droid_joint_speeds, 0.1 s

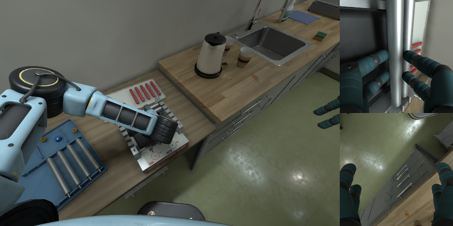R joints 108 93 -78 122 106 -115 -45, 327 -388 1071, 0 0 -100, 21 98 0, 112, tips 19 -66 131, 19 66 131, -19 66 131, -19 -66 131. L joints 84 22 -117 111 -142 102 136, 470 143 827, 60 48 -64, 51 39 77, 19, tips 19 17 130, 19 -19 131, -19 -18 132, -19 17 130. Torso joints 656. Base. Camera 126 4 1346, 58 5 -81, 8 -100 0

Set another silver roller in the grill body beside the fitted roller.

[0.00, 0.00, 0.00, 0.00, 0.00, 0.00, 0.00, 0.00, 0.000, 0.000, 0.000, 0.000, 0.000, 0.000, 0.000, 0.000, 0.000, 0.000, 0.000, 0.000, 0.00, 0.00, 0.00, 0.00, 0.00, 0.00, 0.00, 0.80, 0.000, 0.018, 0.010, 0.000, 0.000, 0.000, 0.000, -0.015, 0.001, 0.000, 0.017, 0.011, 0.000, 0.000, 0.000, 0.00]
